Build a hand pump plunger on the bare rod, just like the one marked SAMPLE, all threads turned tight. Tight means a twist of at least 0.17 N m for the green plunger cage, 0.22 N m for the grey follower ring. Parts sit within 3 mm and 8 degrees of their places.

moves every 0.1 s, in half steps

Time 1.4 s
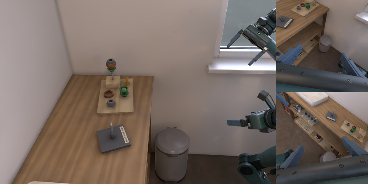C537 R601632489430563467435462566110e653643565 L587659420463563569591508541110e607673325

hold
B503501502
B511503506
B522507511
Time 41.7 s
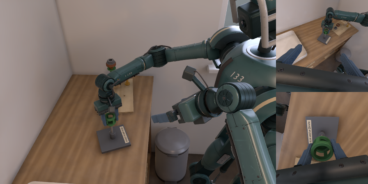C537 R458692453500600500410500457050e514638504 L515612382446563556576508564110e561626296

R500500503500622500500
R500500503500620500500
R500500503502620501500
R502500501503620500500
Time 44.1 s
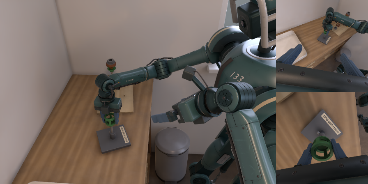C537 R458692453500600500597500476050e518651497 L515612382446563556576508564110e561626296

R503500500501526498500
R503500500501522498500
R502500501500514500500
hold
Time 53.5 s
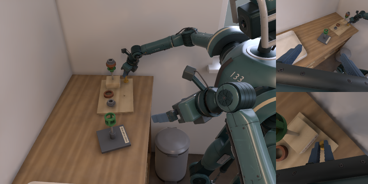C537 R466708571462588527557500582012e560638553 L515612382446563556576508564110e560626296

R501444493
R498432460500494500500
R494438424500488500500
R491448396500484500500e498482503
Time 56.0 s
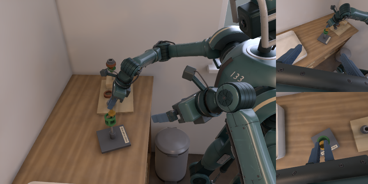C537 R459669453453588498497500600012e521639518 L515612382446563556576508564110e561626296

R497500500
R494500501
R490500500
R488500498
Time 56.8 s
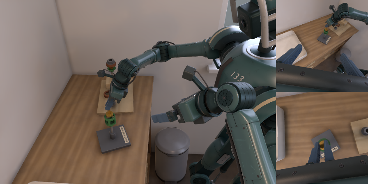C537 R456670453454589498497500600012e520640517 L515612382446563556576508564110e561626296

R500512500
R502512501
R502512501
R500510500
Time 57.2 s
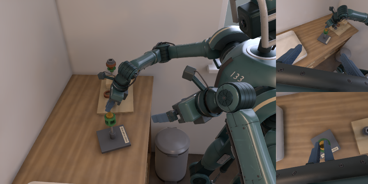C537 R456673453453588499497500600012e521641517 L515612382446563556576508564110e561626296

R500512500
R500512500
R500510500
R500510500
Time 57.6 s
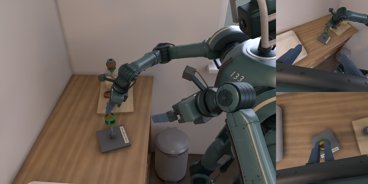C537 R456675453453589498497500600012e521642517 L515612382446563556576508564110e561626296

R500510500
R500512500
R500512500
R500512500
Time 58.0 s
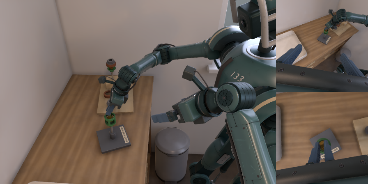C537 R456678453453588499497500600012e521643517 L515612382446563556576508564110e561626296

R500510500
R500510500
R500510500
R502508501
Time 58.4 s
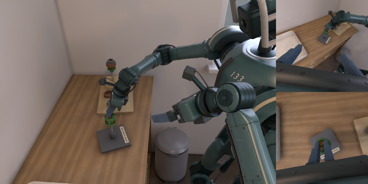C537 R456680453453589498497500600012e522644517 L515612382446563556576508564110e561626296

R501506498502500501510
R501502498502500501506
hold
hold
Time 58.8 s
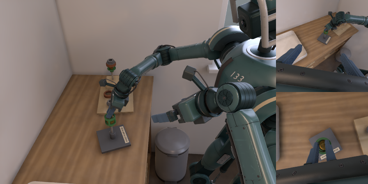C537 R456681453453588499497500600018e522644517 L515612382446563556576508564110e561626296

hold
hold
R498478506
R496462517500502500500
R492480552500506500500
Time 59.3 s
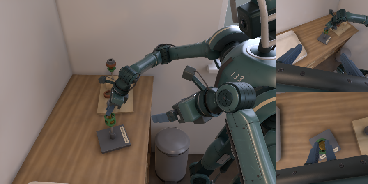C537 R456677455453588499498500600018e522642518 L515612382446563556576508564110e561626296

R490516587498512499500
R485536608498514499500
R485538611500514500540
R484540613501514498540
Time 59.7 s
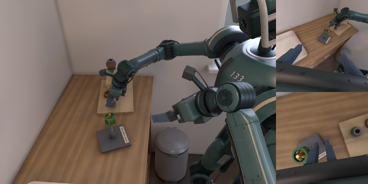C537 R453682475454589503507500600023e529643529 L515612382446563556576508564110e561626296

R484538610501514498540
R485538611500514500540
R487538610502514501537
R485538611502514501500
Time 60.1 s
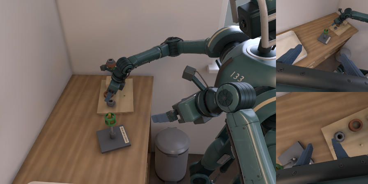C537 R450690498454589508517500598059e537643537 L515612382446563556576508564110e561626296

R484538610502514501500e524494524
R485538611500516503500
R485538608500516503500
R487538602500514500500
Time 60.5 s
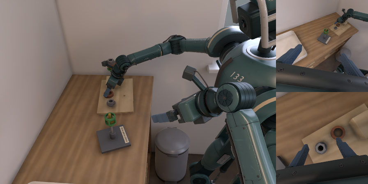C537 R446699522455588513528500596078e542643541 L515612382446563556576508564110e561626296

R488538592500512500500
R490534567502510501500
R496530537502506501500
R499518514
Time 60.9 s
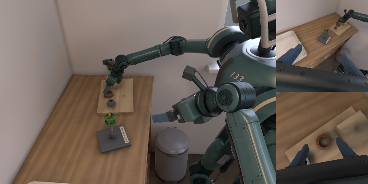C537 R444706536456588517535500594078e542644540 L515612382446563556576508564110e561626296

R499506504
hold
hold
hold
R494510501
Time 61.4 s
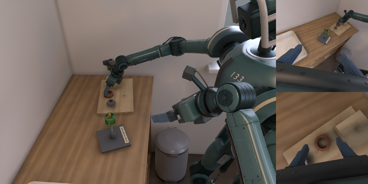C537 R444707537455588517535500594078e542645540 L515612382446563556576508564110e561626296

R489524504500502500493
R490536503
R493540502
R497534500
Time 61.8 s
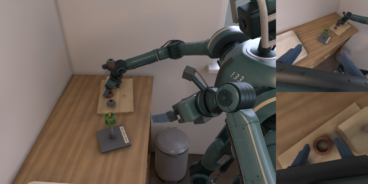C537 R442714538456588517536500593071e539647537 L515612382446563556576508564110e561626296

R500524500
R500512500
hold
R500500500
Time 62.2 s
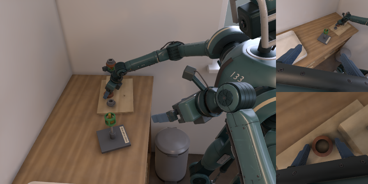C537 R442717538456588517536500593071e539649536 L515612382446563556576508564110e561626296

R500500500500500500481
hold
hold
hold
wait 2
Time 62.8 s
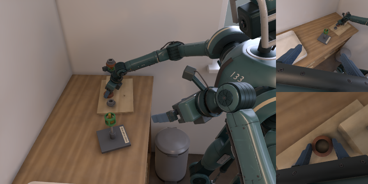C537 R442717538456588517536500593057e539649536 L515612382446563556576508564110e561626296

R500474500
R500446497
R502418491500498500500
R504404475500496500500
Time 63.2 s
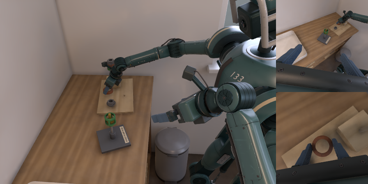C537 R442707537455588517535500594057e540645539 L515612382446563556576508564110e561626296

R509406451500494500500
R512418425500492500500
R515440404500488500500
R516458393500486500500
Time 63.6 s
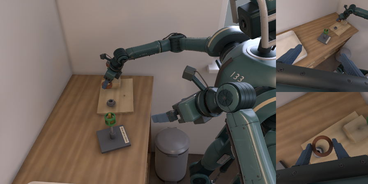C537 R445689522454588515530500596057e541640541 L515612382446563556576508564110e561626296

R519470387498486499500
R518472384498486499500e475496480
R520472383500486500500
R520472385500486500500
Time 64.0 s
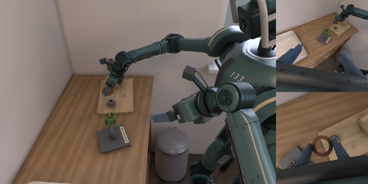C537 R449683498453588510520500598057e536640537 L515612382446563556576508564110e561626296

R520472385498486499500
R519472387498486499500
R519472387500486500500
R520474385500486500500
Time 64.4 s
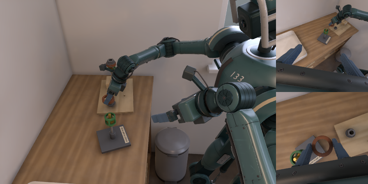C537 R453677474452588505509500600057e528641528 L515612382446563556576508564110e561626296

R520484388500486500500
R517498401500486500500
R510518436500488500500
R504530470498490499500
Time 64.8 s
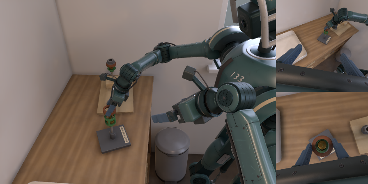C537 R457676454452588500500499600057e522642518 L515612382446563556576508564110e561626296

R502524491
hold
hold
hold
hold
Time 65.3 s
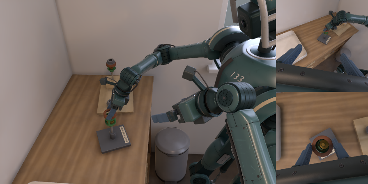C537 R457679453453588498497500600057e522643517 L515612382446563556576508564110e561626296

R499502502
R496506502
R497508500
R498510499
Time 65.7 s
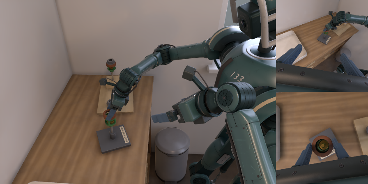C537 R456680453453588499497500600057e522644517 L515612382446563556576508564110e561626296

R500510500
R500512500
R500512500
R500512500
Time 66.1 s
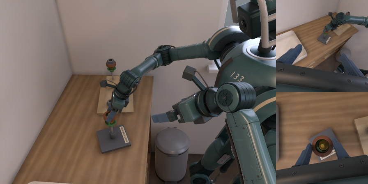C537 R456683453452588499497500600057e522645517 L515612382446563556576508564110e561626296

R500510500
R500508500500500500511
hold
hold
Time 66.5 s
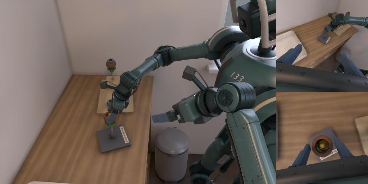C537 R456684453452588499497500600068e523645517 L515612382446563556576508564110e561626296

hold
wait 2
R500474500
R499448504503496500500
R496436530512480494500
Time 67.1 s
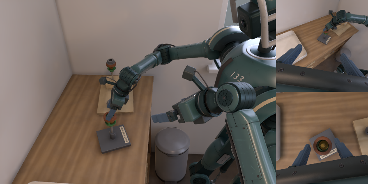C537 R456677454453588499494498600068e522643517 L515612382446563556576508564110e561626296

R493448561520460488500
R488486588527440483500
R486526604532428479490
R487548610530424478500
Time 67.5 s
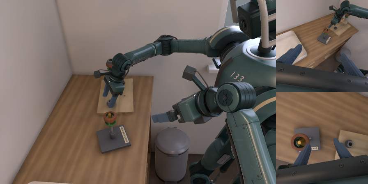C537 R454677473465594499451482585060e525636526 L515612382446563556576508564110e561626296

R487550610527420478500
R488550608523418477500
R488550608520418478500
R488550608517418478500
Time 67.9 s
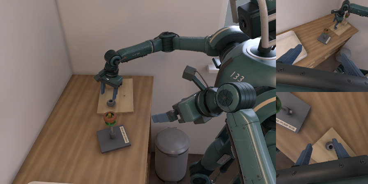C537 R451687496481598499410483540058e528634531 L515612382446563556576508564110e561626296

R489554604515416478500
R490560589512416479500
R495566570508420481500
R499560543505438484500
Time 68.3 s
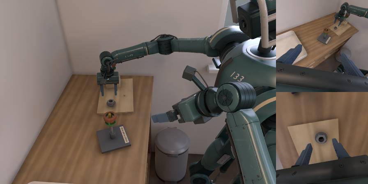C537 R449700513496600499401496483058e526635528 L515612382446563556576509565110e561626296

R501546518503458490500
R500524503501478496500
R500508500
hold
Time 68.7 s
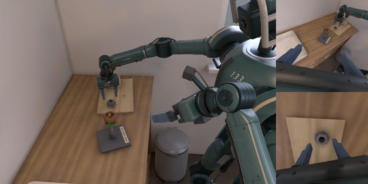C537 R449705515500600500405500470058e523637523 L515612382446563556576509564110e561626296

hold
R500510500
R500524500500500500495
R501534498
R501538498
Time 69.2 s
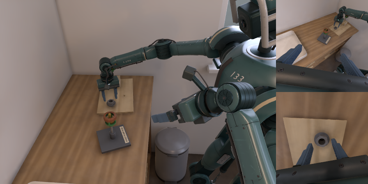C537 R449709514500600500405500470053e523639522 L515612382446563556576508564110e561626296

R500532500
R500522500
R500510500
hold
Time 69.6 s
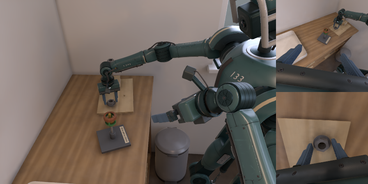C537 R449714514500600500405500470053e523641520 L515612382446563556576508564110e561626296

R500500500
R500500500500500500475
hold
hold
